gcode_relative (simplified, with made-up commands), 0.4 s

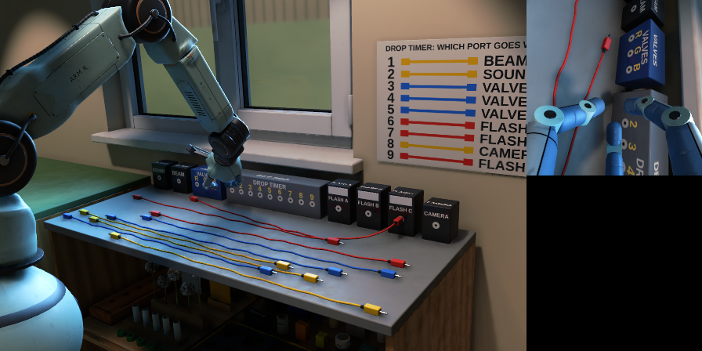R 619 116 91, 49 61 -63, 87 -30 39, 25, tips 0 -21 147, 18 10 147, -18 10 147. Base. Camera -403 -844 484, 76 60 -27, 61 -79 -6

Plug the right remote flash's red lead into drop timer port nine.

G91 G1 X7.8 Y82.6 Z-22.0 A-0.7 B0.5 C8.6 S25.3
